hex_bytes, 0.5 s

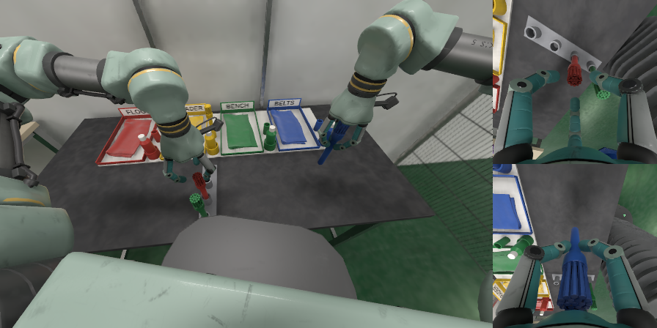R 238 325 328, 0 100 0, -39 0 -92, 12, tips 0 -15 146, 14 7 146, -10 6 146. L -139 363 256, 0 100 0, 91 0 -40, 53, tips 0 34 147, 30 -17 147, -30 -17 147. Base. Head 8 52. Camera 1384, 0 79 61, 100 0 0

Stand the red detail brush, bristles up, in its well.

800800800800800800FEF8008008008008008008008008008047FB9868008008009F6800800800800800800800800800800800800800800
